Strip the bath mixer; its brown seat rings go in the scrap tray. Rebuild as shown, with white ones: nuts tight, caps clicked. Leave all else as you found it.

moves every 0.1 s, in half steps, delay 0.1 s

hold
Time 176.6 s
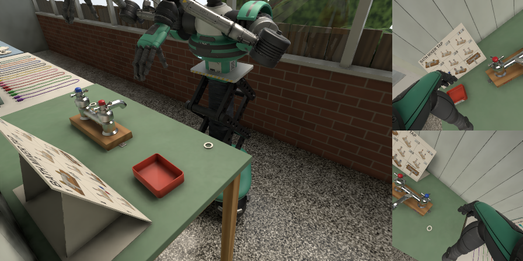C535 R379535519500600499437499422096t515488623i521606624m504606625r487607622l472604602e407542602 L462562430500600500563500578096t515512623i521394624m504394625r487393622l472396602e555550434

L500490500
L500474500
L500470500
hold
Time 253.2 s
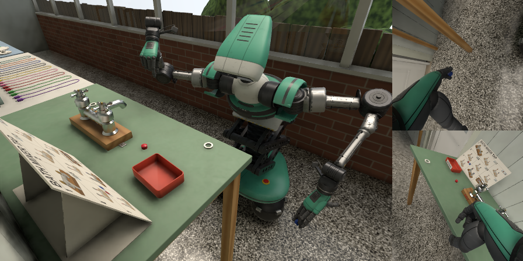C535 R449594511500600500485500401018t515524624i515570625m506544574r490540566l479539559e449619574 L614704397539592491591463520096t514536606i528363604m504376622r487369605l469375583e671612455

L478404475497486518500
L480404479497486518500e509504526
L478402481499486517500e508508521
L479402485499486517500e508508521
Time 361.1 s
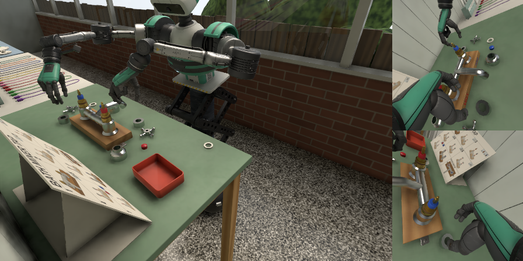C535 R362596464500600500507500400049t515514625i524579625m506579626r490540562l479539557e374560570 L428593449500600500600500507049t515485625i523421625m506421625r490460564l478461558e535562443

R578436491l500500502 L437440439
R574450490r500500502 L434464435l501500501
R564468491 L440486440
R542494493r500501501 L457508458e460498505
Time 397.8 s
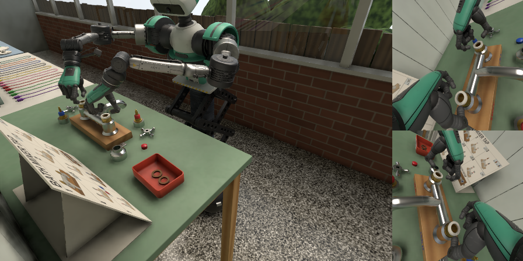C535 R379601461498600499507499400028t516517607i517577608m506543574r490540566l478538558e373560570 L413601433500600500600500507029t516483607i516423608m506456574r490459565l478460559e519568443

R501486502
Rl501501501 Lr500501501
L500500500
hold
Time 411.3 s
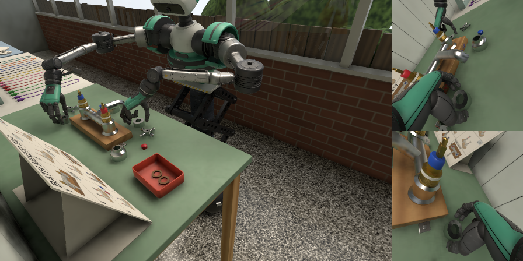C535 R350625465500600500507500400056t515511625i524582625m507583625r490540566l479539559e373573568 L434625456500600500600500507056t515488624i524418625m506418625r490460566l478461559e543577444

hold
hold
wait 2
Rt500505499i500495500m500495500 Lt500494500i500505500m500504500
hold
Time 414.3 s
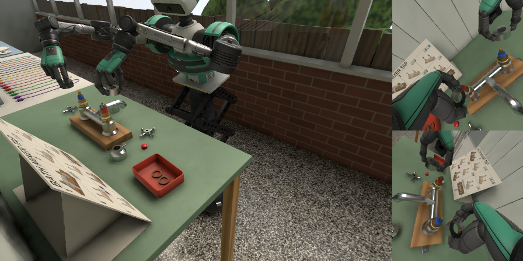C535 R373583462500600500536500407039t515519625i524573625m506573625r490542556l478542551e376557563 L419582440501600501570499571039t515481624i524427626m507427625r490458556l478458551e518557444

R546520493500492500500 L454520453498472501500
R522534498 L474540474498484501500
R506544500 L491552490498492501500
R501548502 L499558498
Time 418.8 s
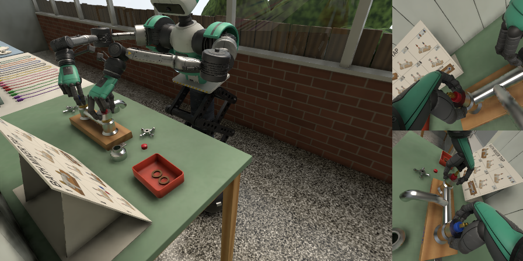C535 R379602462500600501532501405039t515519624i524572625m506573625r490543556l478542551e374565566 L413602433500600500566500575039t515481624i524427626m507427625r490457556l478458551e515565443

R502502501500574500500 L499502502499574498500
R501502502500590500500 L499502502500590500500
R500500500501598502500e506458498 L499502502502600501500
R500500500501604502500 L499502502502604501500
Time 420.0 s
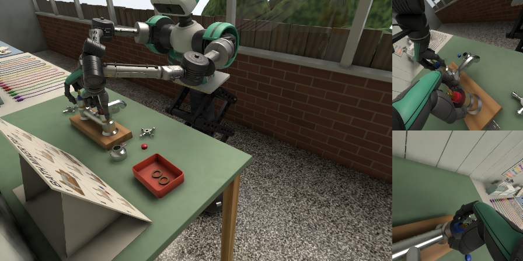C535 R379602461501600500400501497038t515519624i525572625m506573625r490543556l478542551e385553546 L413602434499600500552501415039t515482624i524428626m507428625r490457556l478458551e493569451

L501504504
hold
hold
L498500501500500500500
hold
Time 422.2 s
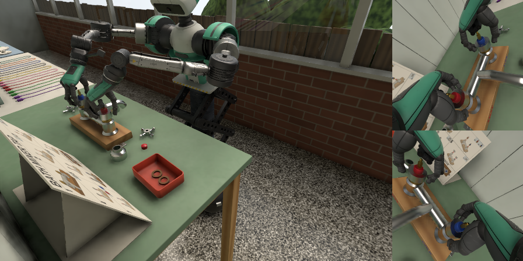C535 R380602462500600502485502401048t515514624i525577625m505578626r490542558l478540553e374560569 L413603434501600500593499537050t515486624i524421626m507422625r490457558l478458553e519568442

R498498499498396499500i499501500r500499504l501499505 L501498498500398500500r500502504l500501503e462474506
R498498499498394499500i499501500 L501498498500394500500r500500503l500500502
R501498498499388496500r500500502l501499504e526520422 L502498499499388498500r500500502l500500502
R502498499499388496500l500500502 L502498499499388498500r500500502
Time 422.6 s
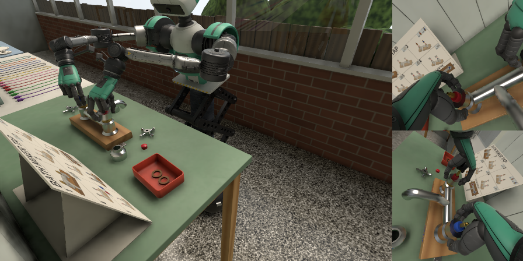C535 R379602462500600501557501418049t515514624i524578625m506579626r490541562l479539558e376567561 L413603433500600501543499590049t516485625i524421626m507421625r490459563l478460557e509564444

R502498499498396499500r500500502l500500502 L502498499498396499500r500500502
R502500499499418498500r500500502 L502500501498418499500r500500502l501500501
R502498499500454500500 L501500504499454496500
Rr500500502 Lr500501501
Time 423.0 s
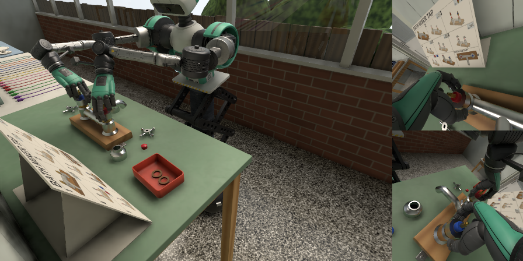C535 R379602461501600500592499461049t515514624i524578625m506579626r490541565l479539559e386566543 L413602433500600500488500599049t516485625i524421626m507421625r490459566l479460559e496563450

Rr500499501 Ll500501501
L501498502
Rt500505500i500496500m500495500 Lt499495500i500505500m499504500
Rt500510500i500490500m500489500 L502500499500502500500t499490500i500510500m499510500
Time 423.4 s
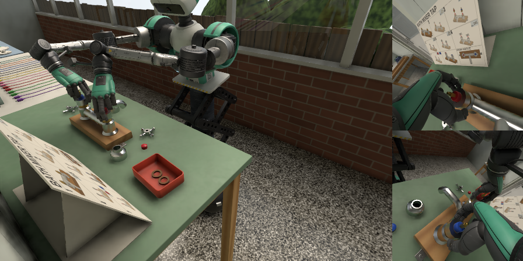C535 R379602462500600500592500462047t515515624i524578625m506578626r490540566l479539559e386566543 L413602433501600500487500599047t515484625i524422626m507422625r490460566l478461560e495563450

R502500499501504502500t500512500i500489500m500487500 L502500499501504502500t500488500i500513500m500512500
R502498501500510500500t499500500i500495501m500493500 L502498499500508500500t500501500i500510500m500512500
R501500502500524500500t500507499i499500500m500498498 L500500500500522500500t500494499i499503499m500501499r500500499e520494490
R496502501500550500500t501515497i499498499m499496497r500500497l500500497e461502561 L499500502500550500500t500485497i498504498m500502498r500500497l501499498
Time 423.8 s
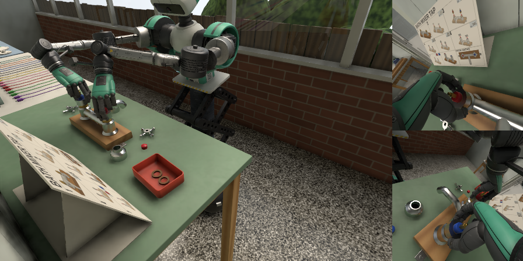C535 R380602461500600500589500454040t514516625i524572626m507572626r490540566l479539559e383567546 L413602433500600500495500600040t515484625i525429626m506430626r490460566l478461560e497563449

R496502501501578502500t502521496i499495498m499494497l501500497 L497500503500578500500t501477495i498506497m500503497
R499498502501600502500t502518496m499492497r500500497 L498498501500600500500t502480496i499508498m500506498r500500497l501500497
R500500500500610500500t502518496i499490498m500489497r500500497l501501498 L498498501502610501500t502480496i499511498m500509497r500500497l501500497
R502500499498610501500l501501498e477472573 L498498501502610501500t502481496e574516482
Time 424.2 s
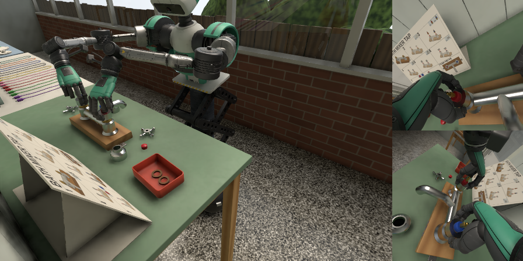C535 R379602462499600502544502410039t515520624i524573625m506573625r491540562l479539556e375566563 L413603433501600500556499583038t514480624i524427625m506428625r490460562l479461556e512565444

R502500501498606501500r500500497l500500498 L497498503501604502500r500500497l500500498
R501500504498602501500r500500497l500500498 L497498505501602502500t502481496r500500497l500500498
R501500502501602502500 L497498505501602502500
R501500502501604502500r499501498l500501498e513462473 L499498504501604502500t504481496r500499497l500499498
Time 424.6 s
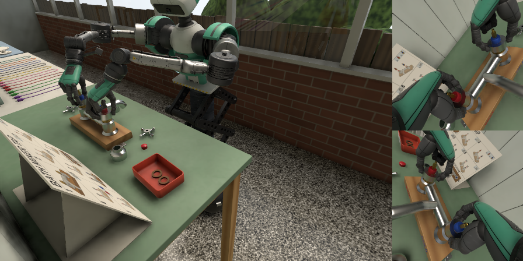C535 R379602462500600501473501404038t514519624i524573625m507573625r491540559l479540553e374559569 L413603433501600500597499525038t513481624i524428626m506428625r490460559l479460554e520569442

R501498502501608502500 L499498504500606500500
R501498502501610502500 L499498504500610500500
R500498500501614504500t503519496r500501499l500501499e539476416 L502498506502614499500m500508498r500499499l500499499
R501498502501610504500 L502498506502610499500
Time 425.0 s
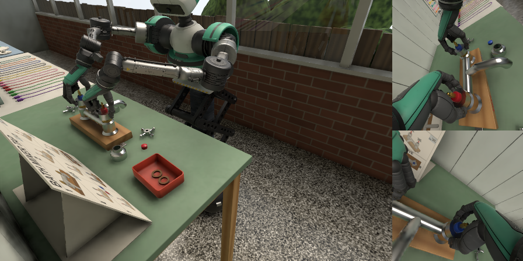C535 R379602462501600500414501449038t515519624i524573625m507573625r490541557l478541552e379553558 L412603433500600500587500451038t515481625i524428626m506429625r490459557l478459552e509572444

R501498502501600504500 L502498506500600500500
R499498502502572501500t504519496r500501499e539498437 L502498506500572500500r499499499l500499499
R501496502502538501500 L504498505499536498500
R501496502 L504496505499512498500
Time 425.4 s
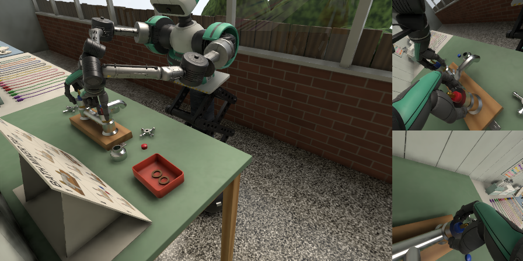C535 R379602462500600500400500497038t515519624i524572625m507572625r490542556l478542552e386552546 L412603433499600500552501415038t515481625i524428626m506429625r490458556l478458551e493569451

hold
hold
L501498502500500500500
hold
hold
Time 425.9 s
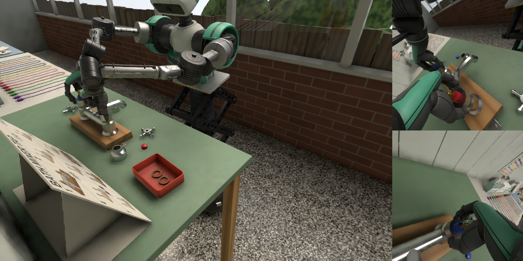C535 R379602462500600501400500498038t516519624i524572625m507573626r490542556l478542551e386552546 L412603433498600501551502414038t515482625i524428626m506429625r490458556l478458551e492569451

R500498500
L501498502500500500500
hold
Lt500480496r500499500
hold
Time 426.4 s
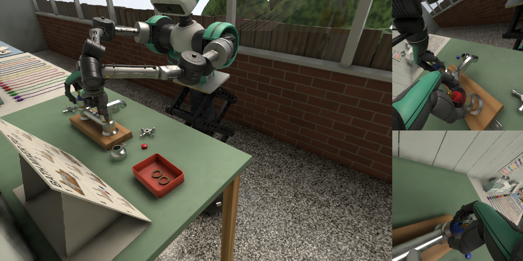C535 R379602462500600501400500498038t516519624i524572625m507573626r490542556l478542551e386552546 L412603433497600501551502414038t515482625i524428626m506429625r490457556l478458551e493569451

Rt502514498i499494499m500493498r500501500 Lt500486498i499507499m500505499
R500498500500498500500t500504500i500498500m500498500r500501500 L503498503499498496500t500496500i500502500m500501500r500501500
R500498500500488500500t500499500i500501500m500501500r500499500 L504498505498488494500t500501500i500499500m500499500
R500498500500458500500t500499500i500501500m500501500r500499500 L503498503498458494500t500501500i500498500m500498500
R501500502500428500500t500499500i500502500m500502500 L504500501499426496500t501501500i500497500m500498500
R501500504499402498500t500498500i500503500m500503500e456506581 L504498499499400498500t502501500i500497500m500497500e608518462
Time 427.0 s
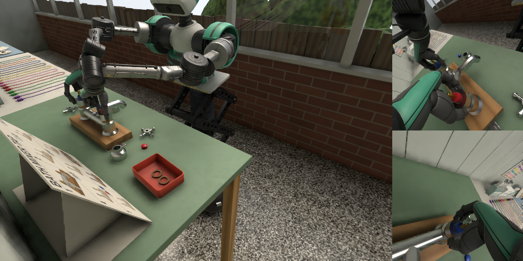C535 R379602461500600501402500479043t516516625i524574626m507574626r490542556l478542551e382552552 L412602434500600500566500425043t514485625i524427626m506428626r490458556l478458551e501572447

R501500504499388498500t500497500i500504500m500504500 L502498501500386500500t501503500i500494500m500493500r500500502l500501501
R501500504499384498500t500498500i500504500m500504500r500500501l500500501 L501500502500384500500t500501500r500500504l500502503
R501502502499386498500r500499504e473528566 L501502502500386500500i500497500m500496500r500503504l501502506
R501502502499392496500t499500500l501498505 L501500498498390501500t500499500r500501506l501501503
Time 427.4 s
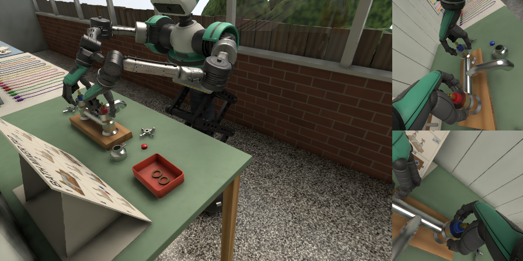C535 R380602462499600501444501417049t516514625i524578626m507578626r490541557l478542552e375556567 L412602434501600501600499492051t515487625i524421626m506421626r490458559l478459553e518571443

R500498500499396496500t499501500r500499507l500499504 L501498498498394501500r500500504
R500500500499396496500 L503498497498398501500r500499503l500500502e484472502
R498500499499396496500r500500504l500500502 L501498498498398501500r500500502l500500502
R498500499499394496500 L503498495498394499500r500500502
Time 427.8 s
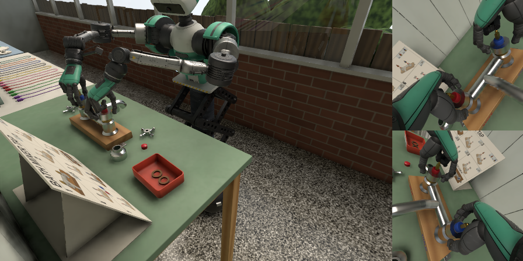C535 R379602462499600501514501401049t515515625i524579626m507579626r490540564l478540556e374563567 L413602434500600501579499561050t515486625i524421626m506421626r490459564l478460557e516566443

R500500500499388496500r500500501l500500502 L502500499499388498500r500500502l500500502
R502500501499388498500e538510406 L504500499498388499500e412482527
R502500501499396498500r500500501l500500501 L504500499498398499500l501500501
R502496499499422498500l501499501 L504498499497422497500
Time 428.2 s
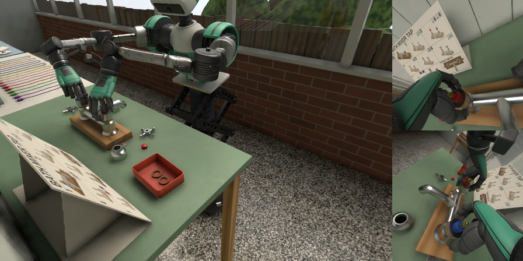C535 R379602462499600501579501438049t515515625i524579626m507579626r490540565l478540558e381566550 L413603433499600501515500599050t515486625i524421626m506421626r490459566l478460559e500564448

R502498501500460500500l501499501 L502498501499458496500l501501501
R502498501
R501500502502498501500
hold
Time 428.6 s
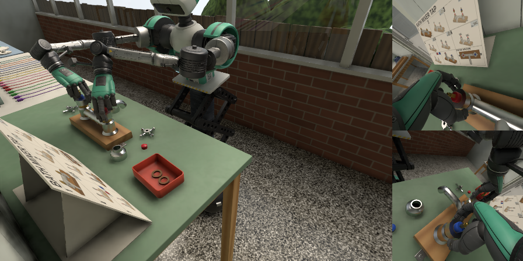C535 R379602462500600500592500461049t515515625i524579626m507579626r490540566l479539559e385565543 L413602433500600500488500599050t515486625i524421626m506421626r490460566l479461560e495564450

R500500500500500500500
hold
hold
Rt500505500i500495500m500494500 Lt500495500i500506500m500506500
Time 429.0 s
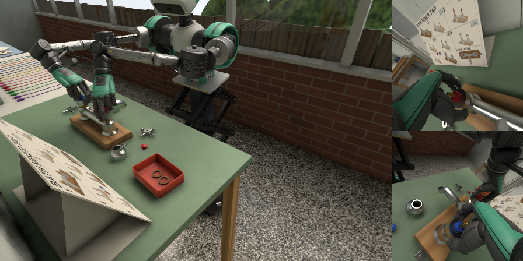C535 R379602462500600500592500461049t515515625i524579626m507579626r490540566l479539559e385565544 L413602433500600500488500599050t515486625i524421626m506421626r490460566l479461560e495564450

R502498501500502500500t500511500i500489500m500488500 L502498499500502500500t500489500i500511500m500511500
R502498499500508500500t500512500i500487500m500487500 L502498499500508500500t499488500i500513500m500513500
R500500500500518500500t500499500i500490500m500496500 L500498500500516500500t499500500i500508500m500513500
R498502501500542500500t501508498i499498499m500496498r500500499 L500500500501540502500t500492498i499504498m500502498r500500499l500500499
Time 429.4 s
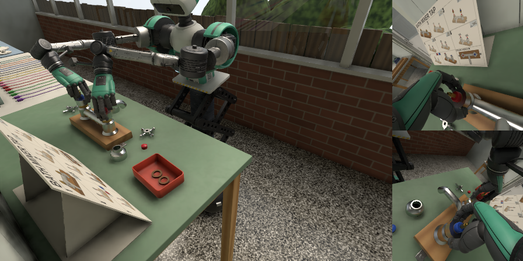C535 R380602462500600500591500458040t515517625i524572626m507572627r490540566l479539559e384566546 L413602433500600500492500600040t516483626i525428627m506429627r490460566l479461560e497563449

R496502501500568500500t502516496i498496498m499494496r500500497l500500498e456502579 L499502502501568502500t500484497i498506498m500503497r500500497l500500498e560500475
R496502501501594502500t503523495i498495497m499492496 L497500503500594500500t501477495i498508497m500504496l501500497
R498500501499610502500t502520496i499492498r500500497l501500497 L497498503500608500500t501485497i499507498m500504498r500500497
R500500500498612501500t501518496r500500497e473474580 L499498502500610500500r500500497l501499497
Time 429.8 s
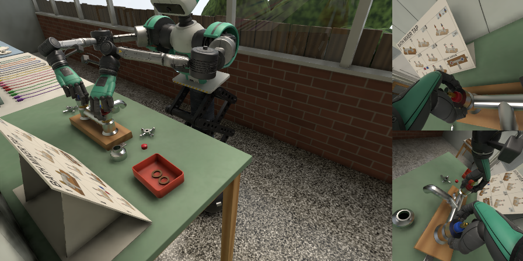C535 R379602462499600501558502418039t515519624i524573625m506573625r491540564l479539557e375565562 L413602433501600500542500591038t514481625i524427626m506428625r490460563l479461557e510565444

R501500502498606501500l501501498 L497498503501606502500t503485497i499509498m500507498r500500497e561516487
R501500502498604501500r500500497l500500498 L497498503502604501500t503484497i499511498m500508498r500500497l500500498
R501500502498604501500 L497498505502602501500t503482496r500500497l500500498
R499500502498606501500r499500497l500500498 L497498505501604502500l500500498
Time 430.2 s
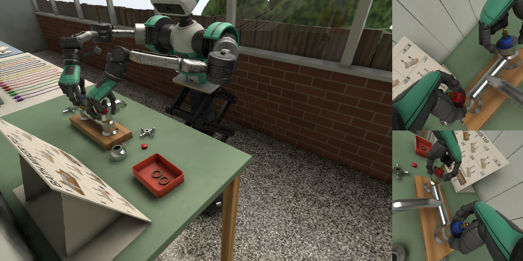C535 R379602462500600500487500401038t514519624i524572625m506573625r491540560l479540555e374557570 L413603433501600500592499538038t514481624i524427625m506428625r490460560l479460554e519569443

R498500501501608502500 L499498504500608500500r500499497l500499498
R498500501501612502500r500501498l500501498e528468436 L499498504500612500500l500499498
R498500501501616502500 L499500504500616500500
R499498502501614502500 L502498506501614502500
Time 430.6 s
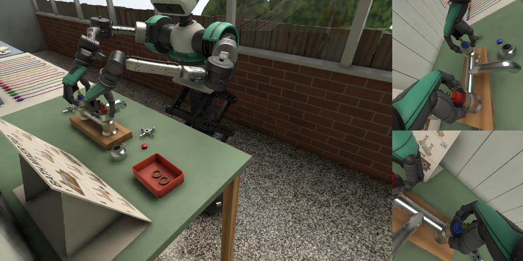C535 R379602461500600500422500437038t515519624i524572625m506573625r490540558l479540553e379552559 L412603433500600500593500464038t515481624i524428625m506429625r490459557l478459552e510572444

R499498502501602502500r499501499l500501499e547492414 L502498506502602499500t503482496r499499499l500499499
R499498502502578501500 L502498506502578499500
R499498502502544501500 L502498506499542498500
Rt503519497r500501499 L504498505r500498499
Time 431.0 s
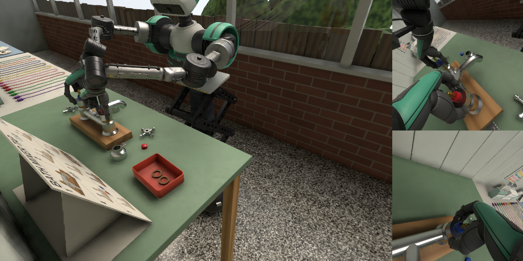C535 R379602461500600500400500495038t514518624i524572625m506572625r490541557l478541552e386551546 L412603433499600501554502416038t515482624i524428625m506429625r490458556l478458551e493570451

hold
hold
L501498502500500500500
hold
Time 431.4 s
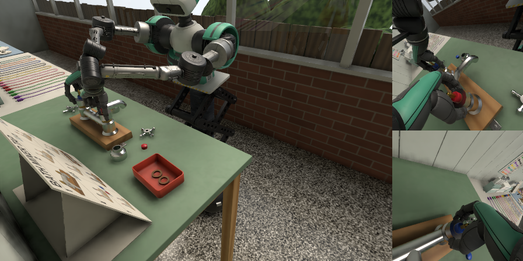C535 R379602461499600500400499498039t514518624i524571625m506572625r490542556l478541551e386551546 L412603434499600500552501415038t515482624i524429625m506429625r490457555l478458551e493570451

hold
hold
L501498502500500500500
hold
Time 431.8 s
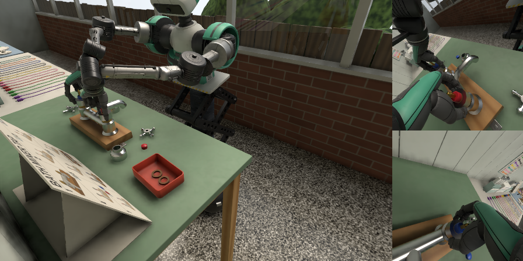C535 R379602461500600500400500498038t514518624i524572625m506572625r490542556l478541551e386551546 L412603433498600501552502414038t515482624i524428625m506429625r490457555l478458551e493570451

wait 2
R501498502500498500500t503515497i499494498m500493498r500501500 L503498503499498496500t502485497i499507498m500505498
R501498502500490500500t501506499i499498499m500497499 L503498503499490496500t501494499i500503499m500502499
R501498502500462500500t500499500i500501500m500501500r500499500 L503498503499462496500t500501500i500499500m500499500
R501498502500430500500t499499500r500499500 L504498501499428496500i500498500
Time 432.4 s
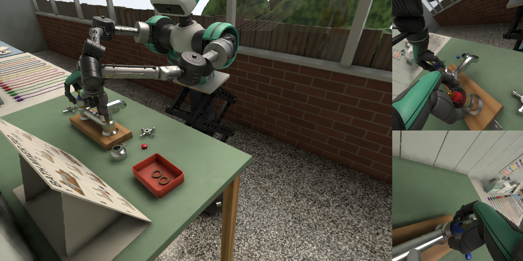C535 R379602461500600501400500493040t515517624i524572625m506572625r490543556l478541551e385551548 L412603434499600501556501417040t515483624i524429625m506429625r490457555l478458551e496571449

R501500502499404498500t499499500i500502500m500502500e457504576 L504498501498402499500t501501500i500497500m500498500
R501500502499390498500t499498500i500502500m500503500 L502500501498388499500t501501500i500497500m500498500e605506469
R502500501499384498500t500496500i500505500m500505500r500500501l500500501 L502500501500384500500t501504500i500495500m500495500r500501501l500500501
R502500501499386498500t500497500r500500503 L500500500501384502500t500503500m500494500r500502504l500501504
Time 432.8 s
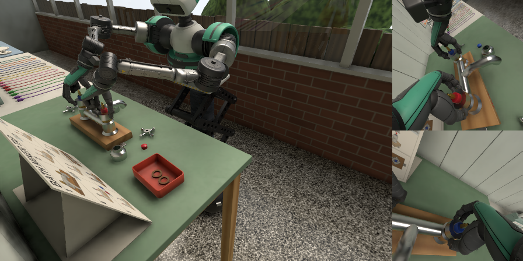C535 R379602462500600501427501432045t514515624i524575625m506575625r490542556l478541551e376553564 L412602434501600500596499471045t515485624i524425625m506426625r490457555l478458551e515573443

R502500501497390497500t501500500r500499503l501498505 L499500498499390502500t500501500l501503504
R500498500497394497500r500499507l500499504e487532528 L501500498498394501500t500498500r500502506l500501504e508472500
R498498499497396497500l500499502 L501498498498396501500r500501504l500500502
R498496499498396499500t500501500l500500502 L501498498498398501500l500500502
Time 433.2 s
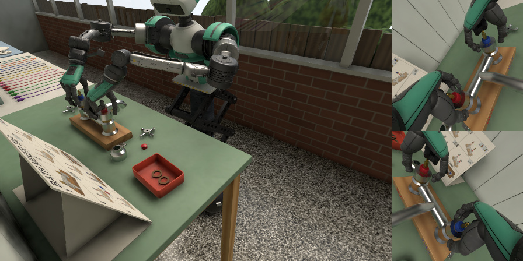C535 R379602462499600501494501400050t515514624i524579625m506579625r490540562l478540556e374560569 L413603434500600501589499545050t515487624i524422625m506421625r490459561l478460555e518568443

R499500498499394498500r500500502 L503500497500396500500r500500502l501500502
R501498498499388496500r500500502 L503500497499388498500r500500502e424480519
R502498499499388496500l500500502 L501500498498388499500r500500502l500500502
R502498499499396498500 L502498499497396497500r500500502l500500502
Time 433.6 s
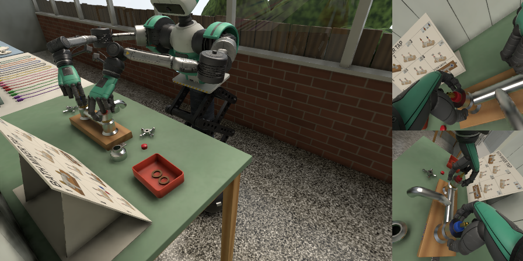C535 R379602462500600500564500423049t515515624i524579625m506579625r490540566l478540557e378566556 L413603433499600501534499594049t515486624i524422625m506421625r490460564l479460557e505565446

R502500501500418500500 L502498501497418497500
R504498501500454500500 L504498501498454499500
Rl501499501 L504498501499484498500l501501501
L502498501
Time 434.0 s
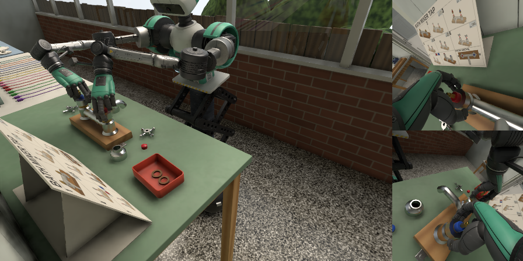C535 R379602462500600500592499461049t515515624i524579625m506579625r490540566l478540559e385566544 L413603433499600500488500599049t515486624i524422625m506421625r490460566l478460559e495565450

hold
hold
hold
Rt500502500i500498500m500498500 Lt500498500i500502500m500502500
